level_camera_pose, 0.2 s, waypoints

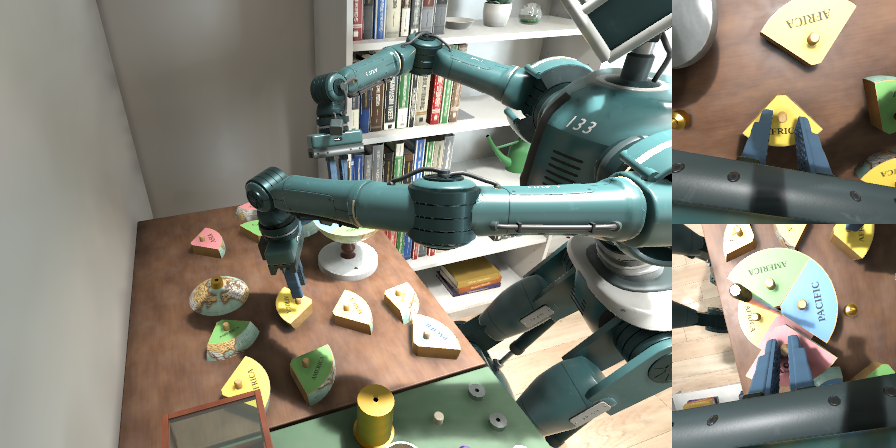R 6 447 851, 10 94 -32, -95 -1 -32, 11. L -75 546 647, 18 98 0, -6 1 -100, 26. Base. Camera 616, 0 53 85, 100 1 0
R502612463510594468405499468011 L481637412518598500494501400026 B500500500

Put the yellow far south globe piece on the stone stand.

R503614460511594468406500466000 L481642412
